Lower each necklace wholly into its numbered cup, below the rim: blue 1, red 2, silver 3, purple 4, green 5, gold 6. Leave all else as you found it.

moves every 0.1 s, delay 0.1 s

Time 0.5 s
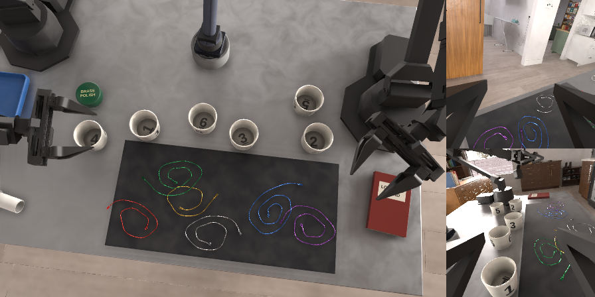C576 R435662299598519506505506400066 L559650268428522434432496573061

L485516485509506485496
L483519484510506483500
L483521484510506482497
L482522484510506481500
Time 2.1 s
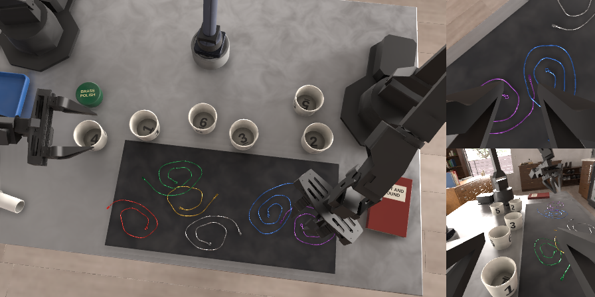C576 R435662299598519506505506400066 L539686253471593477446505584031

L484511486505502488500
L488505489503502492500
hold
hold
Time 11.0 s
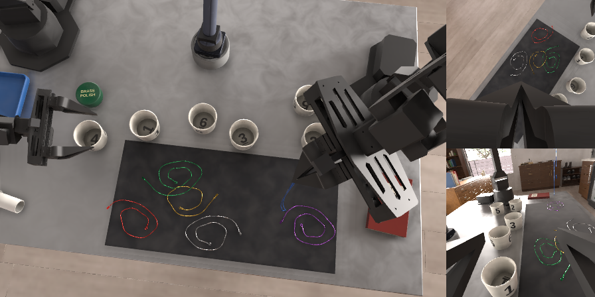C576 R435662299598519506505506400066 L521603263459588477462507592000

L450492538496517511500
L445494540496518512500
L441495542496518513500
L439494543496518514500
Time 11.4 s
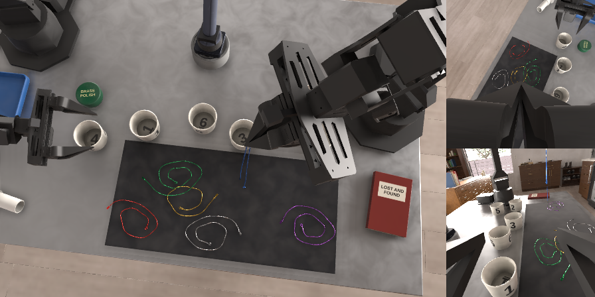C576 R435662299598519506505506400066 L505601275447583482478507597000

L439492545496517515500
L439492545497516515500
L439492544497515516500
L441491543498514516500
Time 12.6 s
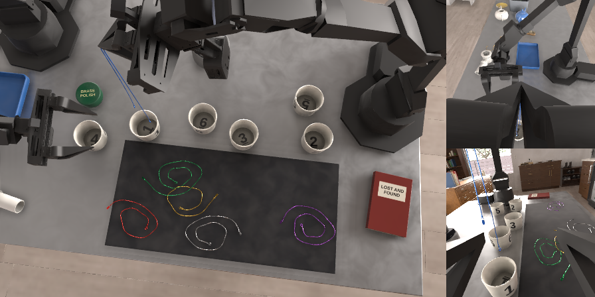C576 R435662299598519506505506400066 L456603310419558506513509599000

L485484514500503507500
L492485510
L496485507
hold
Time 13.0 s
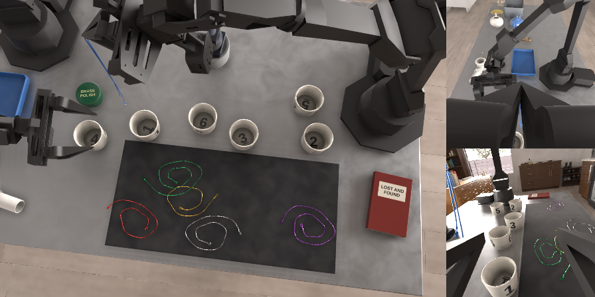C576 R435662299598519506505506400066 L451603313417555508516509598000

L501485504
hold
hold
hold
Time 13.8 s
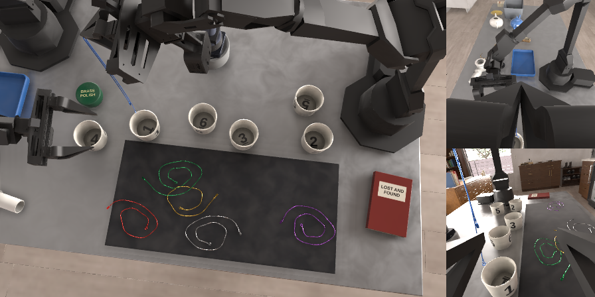C576 R435662299598519506505506400066 L451603313417555508516509598000

L505490503499501503500
L507497503499500502500
L507512501498500499500
L507521499497500497500
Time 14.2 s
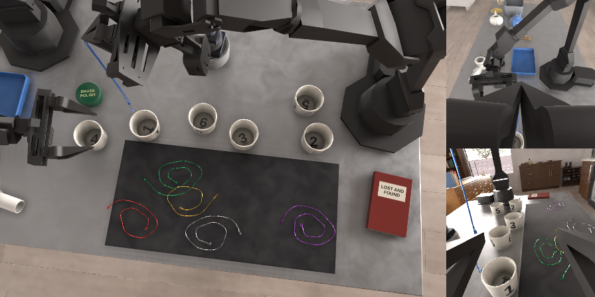C576 R435662299598519506505506400066 L450606313418556508516509598000

L505533500497501494500
L503544502497501492500
L501551503498501490500
L499556504498501489500
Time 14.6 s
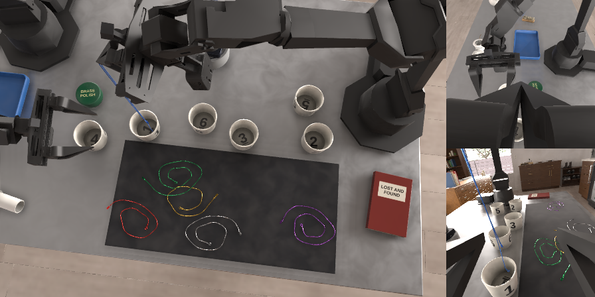C576 R435662299598519506505506400066 L451622312424565506516510598000

L498559504498501488500
L498560504498500488500
L500558503498500488500
L500557503498500488500
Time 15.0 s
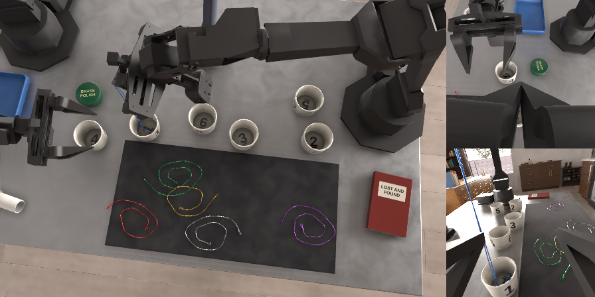C576 R435662299598519506505506400066 L450642312434575505518509598000

L500557503498500488500
L500557503498500488500
L499557503498500489500
L499555503498500490500
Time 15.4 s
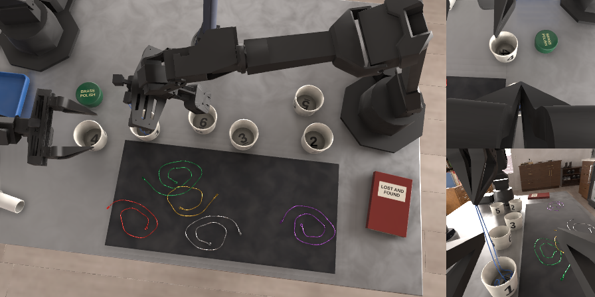C576 R435662299598519506505506400066 L450662312446584503519508598000

L498551502499500492500
L497545502499500494500
L496539503499501497500
L494534503499502499500
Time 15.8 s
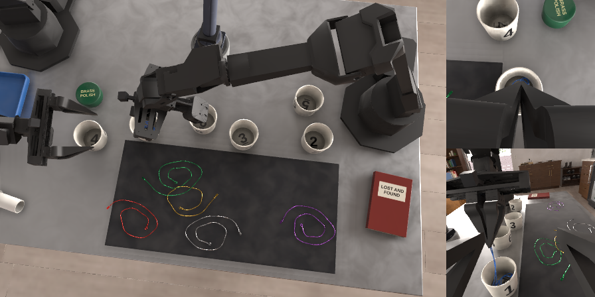C576 R435662299598519506505506400066 L450680311456590502519508598000

L493530504
L492526504500502500500
L492520505
L493513505
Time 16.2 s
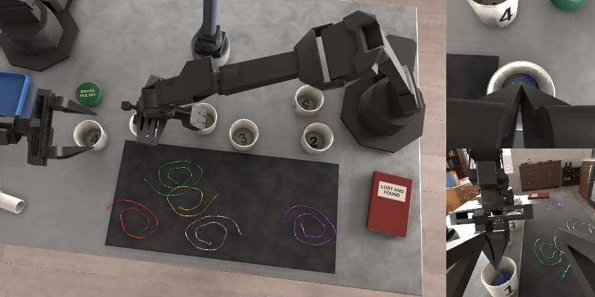C576 R435662299598519506505506400066 L449692311458591502521508598000

L493502505
L493495504
hold
hold
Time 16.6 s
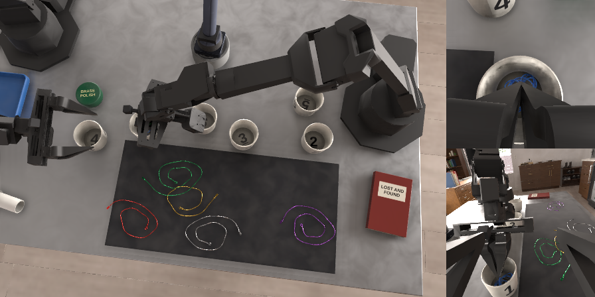C576 R435662299598519506505506400066 L449697312459591502521507598000

L495490503500501503512
hold
hold
hold
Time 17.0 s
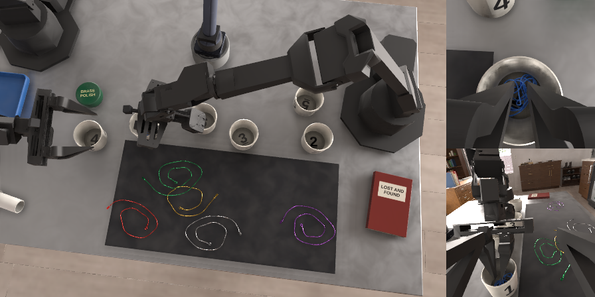C576 R435662299598519506505506400066 L449697312459591502521507598012

hold
hold
hold
hold
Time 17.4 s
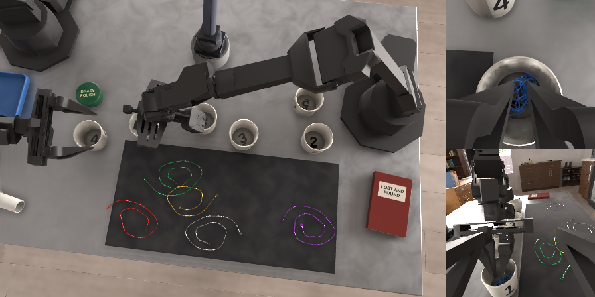C576 R435662299598519506505506400066 L449697312459591502521507598012

R502491494497502501500 L494471502499500504500
R504490490496504504496 L494453503499500506500
R506492483496507508500 L501441504499500506500
R508494478495510512492 L510432506499501506505
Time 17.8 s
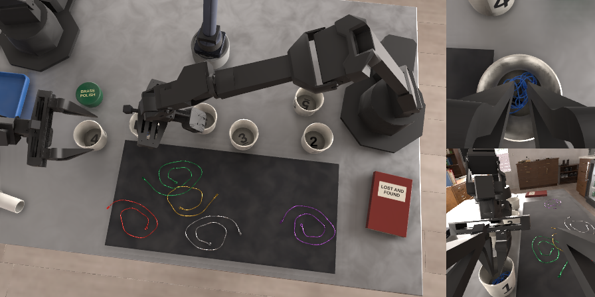C576 R435663297598521503502507400062 L449695312460592502521507598012

R510498473496512515500 L524433508499503506500
R511502469496513518497 L539443510500504504506
R511507467498514519500 L552454512500505503500
R511511466499514520496 L560461512500505503505
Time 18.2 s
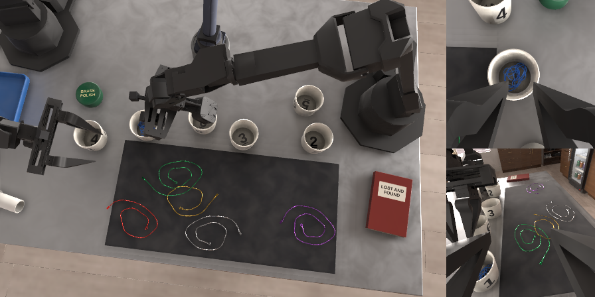C576 R437667290592539491488507401055 L458681313459591502523508597023

R509512466500514520500 L565467513500505503500
R509514466501514520497 L566470514500505503504
R508513466501514520500 L564473514500505503500
R508511465501514520497 L560475513500505502500
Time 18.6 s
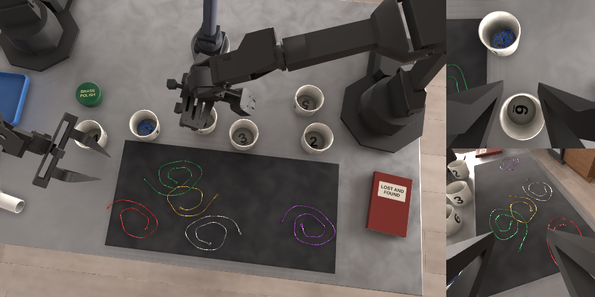C576 R439673280578559480470507405048 L478675316460591505528507596032

R509509465501514519500 L550478512
R509509464502514519496 L538481509500503502500
R509509464503513519500 L523485507
R509510464504513519497 L512488505500502502503
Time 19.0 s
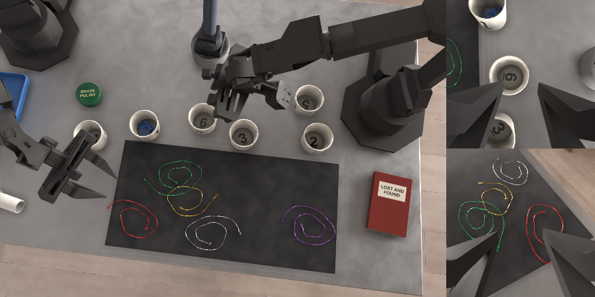C576 R440679270560576473453505412041 L494671319460592506531507595032

R508509463504512519500
R507509463505512518496 L501490503
R505507463506512517500 L500490503500501503500
R504506464507513516497
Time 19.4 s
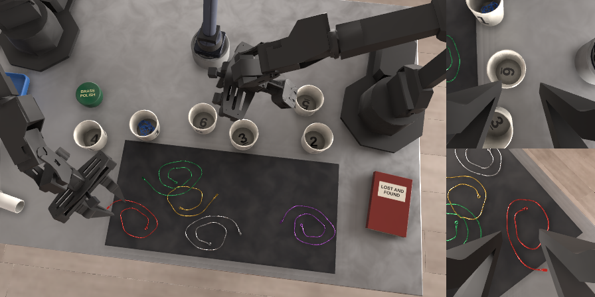C576 R442685260539588473439502421034 L496670319461592506532507595035

R504504466507513515500
R506502469507512514500
R507500474506510511500
R506497480504507508500
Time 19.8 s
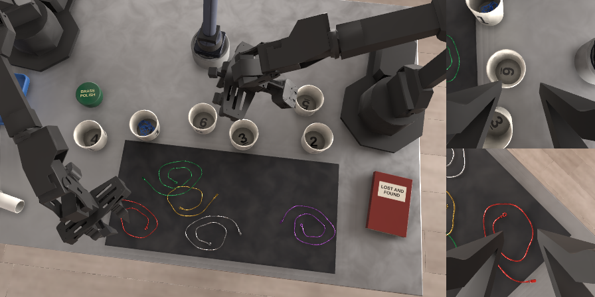C576 R442690250519596479428499431031 L496670319461592507532507595035

hold
R504490492499502501500
hold
hold
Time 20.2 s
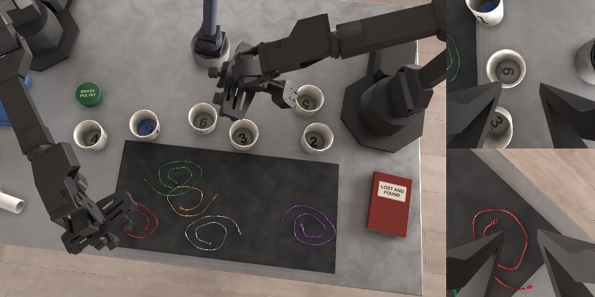C576 R442692246512598483425498434031 L496670319461592507532507595035

R505494497499501500496
R504499497501501502492
R504509497503501504500
R504515498504500506500
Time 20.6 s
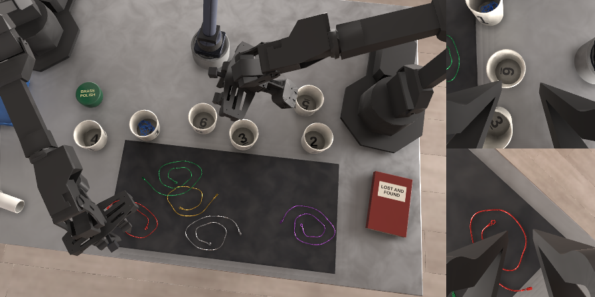C576 R442694246510598485424498435023 L496670319461592507532507595035

R504517498504500505500
R505515498502500504500
R505511498500500502500
R505507498499500501497
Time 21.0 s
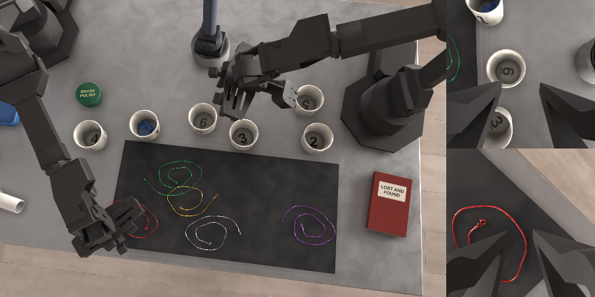C576 R442702246503600491424497435023 L496670319461592507532507595035

hold
R506496497
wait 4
R505496498498500499480
hold
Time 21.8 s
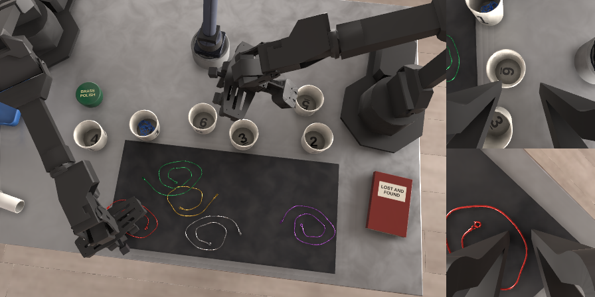C576 R442704246502600492424497435020 L496670319461592507532507595035

hold
hold
hold
hold
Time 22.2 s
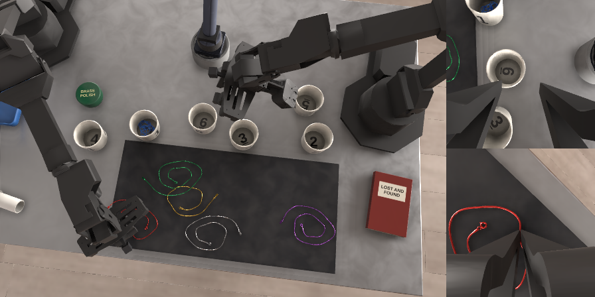C576 R443704247503600492424497435000 L496670319461592507532507595035

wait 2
R502483495496500498500
R503469495494499496500
R502455495492498494500
R502440496490497491500
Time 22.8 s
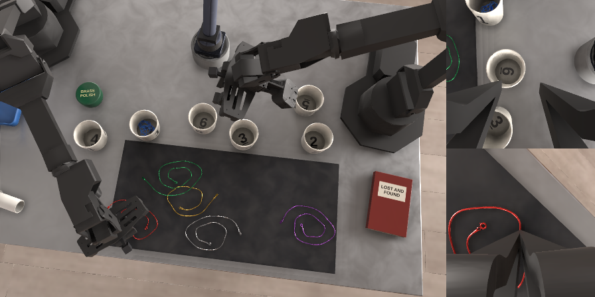C576 R443704247503600491424496435000 L496671319461592507532507595035

R501424496487496489500
R500416496485495487500
R499412497484495486500
R498410498484494486500
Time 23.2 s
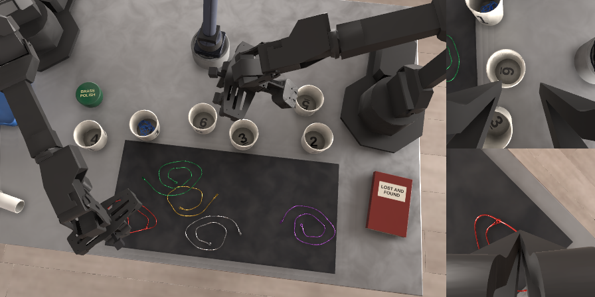C576 R444691247511598484427497431000 L496671319461592507532507595035

R498410501485494485500
R499409503485493485500
R498408505486493486500
R497408506487492486500
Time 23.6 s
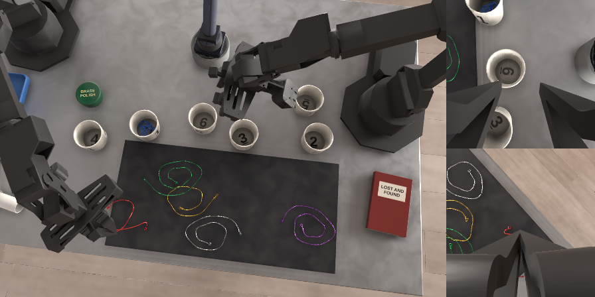C576 R444670248526593473432498426000 L496671320461592507532507595035

R496410510488491487500
R496410513488490488500
R496411516489491488500
R497414518490491489500
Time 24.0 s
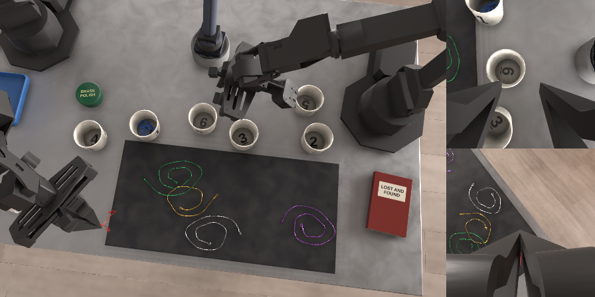C576 R444650250539587469440498420000 L496671320461592507532507595035

R498424517491493491500
R497436514492494492500
R498451510
R497463506
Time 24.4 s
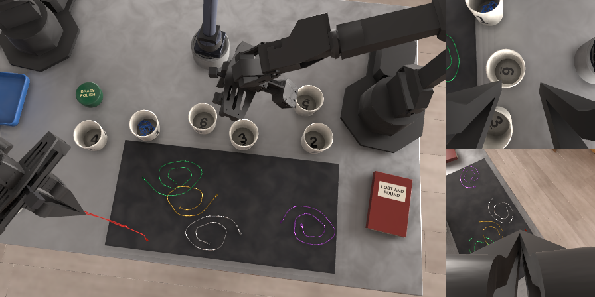C576 R444633255548582469447499416000 L496671320461592507532507595035

hold
hold
hold
hold
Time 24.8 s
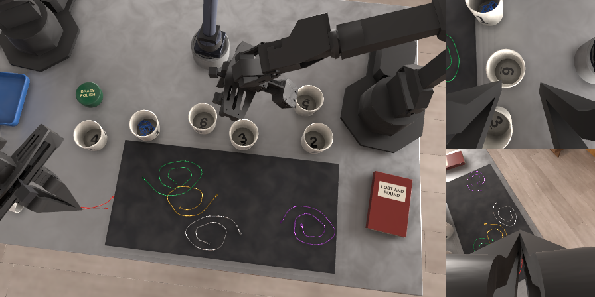C576 R444629256550581469448499415000 L496671320461592507532507595035

hold
hold
hold
hold
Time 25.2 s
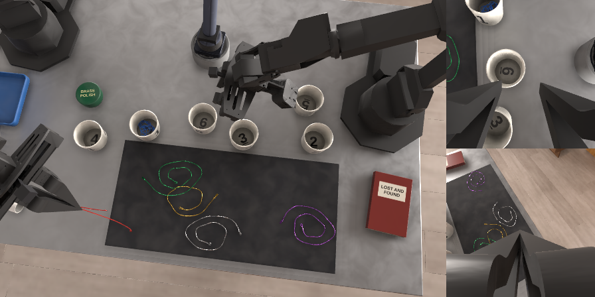C576 R444629256550581469448499415000 L496671320461592507532507595035

hold
R501476506 L495485493500499506500
R506476509 L491479484501497509500
R512475514495499498500 L486467472502494514500
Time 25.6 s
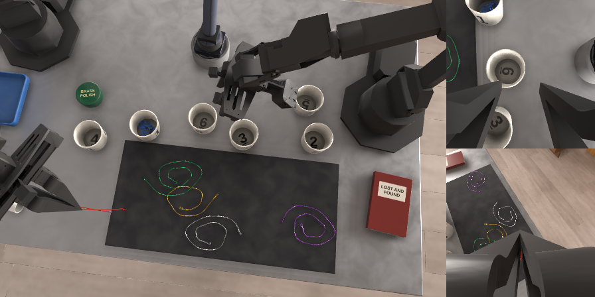C576 R444629256550581469448499415000 L496670320460592507532507594035

R519475520 L483456462503492519500
R525476526496497497500 L480447457503491523500
R528476530496497497500 L479443454503491525503
R531477534496496497500 L479442452503490526500
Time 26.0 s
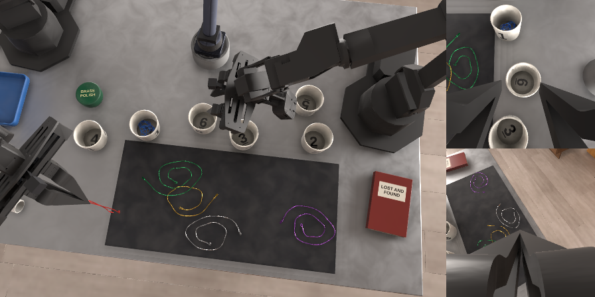C576 R448628259550581469449499414000 L492664311449586507526507596035

R533477536495496498500 L479442451502490526503
R534478537495496498500 L478443449502491525500
R533479535495496498500 L478445450502491524500
R529480531 L479448452501492523500
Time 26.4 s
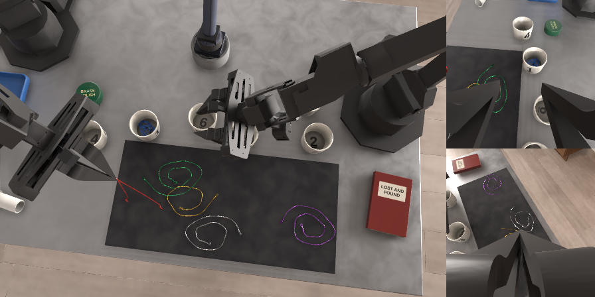C576 R458627268551580470452498412000 L486652296430572504515509599038

R523480526496497497500 L481453457501492522500
R517480520 L484459464501494519503
R511479516 L487464471501495515500
R506479512 L491473480500497511500
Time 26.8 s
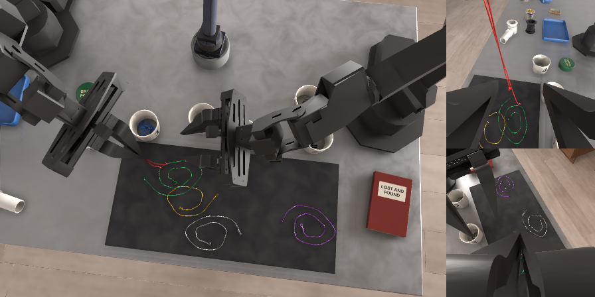C576 R467627275552580471455497411000 L481640283417556500506509599041

hold
hold
L498486496
hold
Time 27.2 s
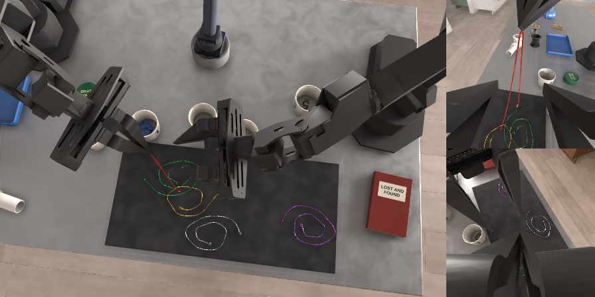C576 R469627276552580471455497411000 L479636279413550499503508600041

hold
hold
hold
hold
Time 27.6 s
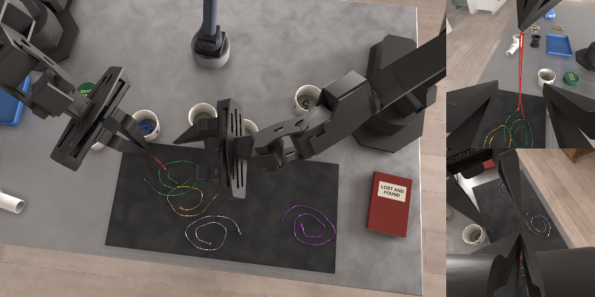C576 R469627276552580471455497411000 L479636279413550499503508600041

hold
hold
hold
hold
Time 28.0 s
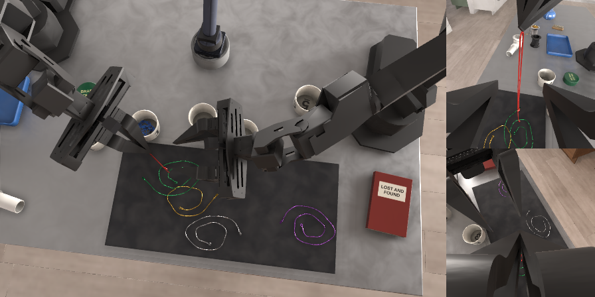C576 R469627276552580471455497411000 L479636279413550499503508600041

hold
hold
hold
L494488498499500503497
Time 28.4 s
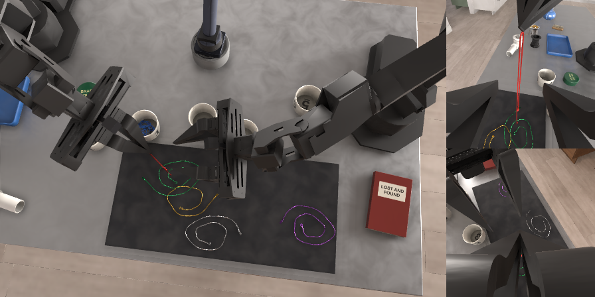C576 R469627276552580471455497411000 L479636279413550499503508600041

L489489500499500502494
L481489501499501502500
L475489502499502502497
L470489503
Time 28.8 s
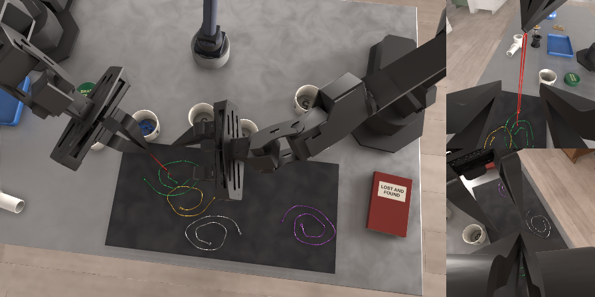C576 R469627276552580471455497411000 L477637279414550499503508600035

L470490502499503503500
L474490501
L480489501499502503468
L487488501
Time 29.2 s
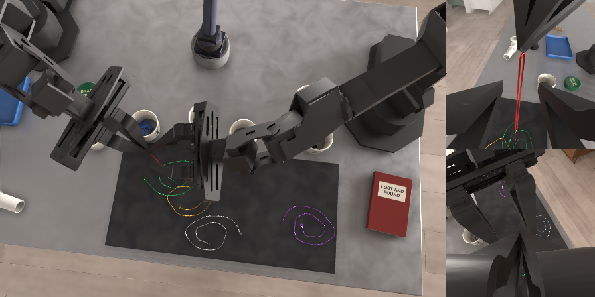C576 R469627276552580471455497411000 L468637279414550501506508600032

hold
hold
hold
hold
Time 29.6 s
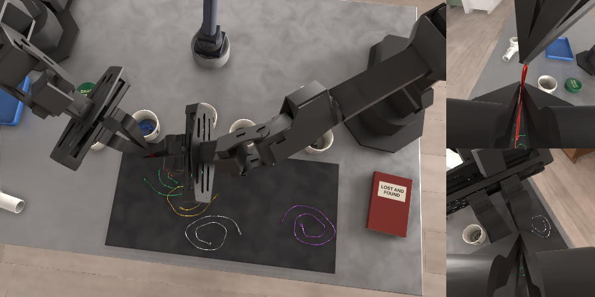C576 R469627276552580471455497411000 L466638279414550501506508599000

hold
hold
R499479505497500497512
hold
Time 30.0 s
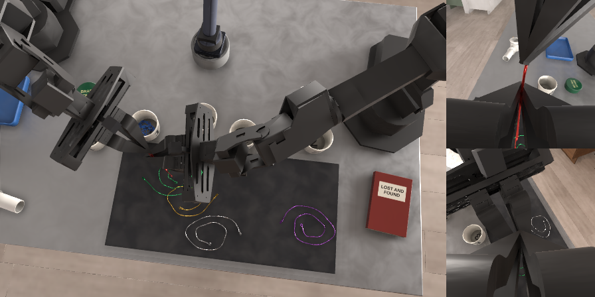C576 R469627276552580471455497411000 L466638279414550501506508599000

hold
hold
hold
hold
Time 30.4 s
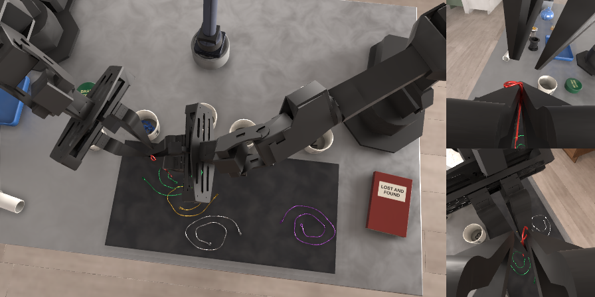C576 R469627277552581471455497411012 L466638279414550501506508599000

R497480508497500498500 L505485502499500502500
R493480512498500500506 L514483502499500501500
R488480518500500502500 L524483504499501499500
R483480524501500505507 L533482505499502497500
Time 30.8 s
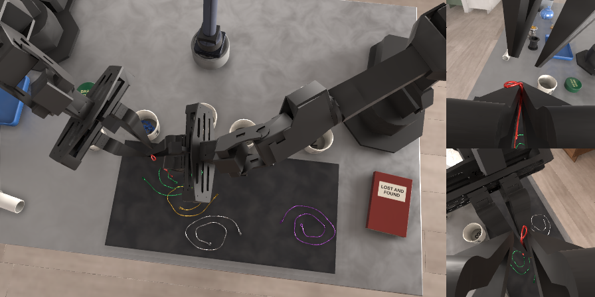C576 R468627277551581472455497411017 L466638279414551502507508599000

R479481528502500507500 L542484507499503495500
R477482529502500508504 L550488510499504493500
R477483529502500508500 L559489513498506491500
R477484528502500507500 L565490515498507489500
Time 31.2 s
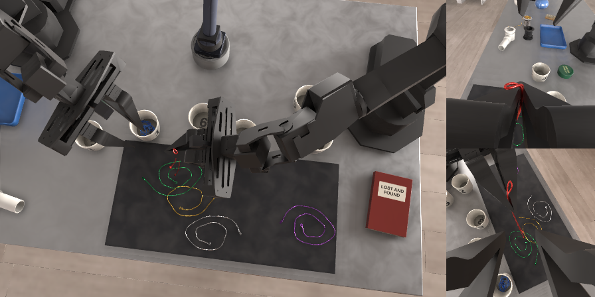C576 R463626283544587475455497411028 L477637281418557505511507599000

R480486525502501506500 L570491517497508487500
R484486521501500504500 L572493518496508486500
R489486515 L574495517495509486500
R494486511498500500503 L576496516495508486500
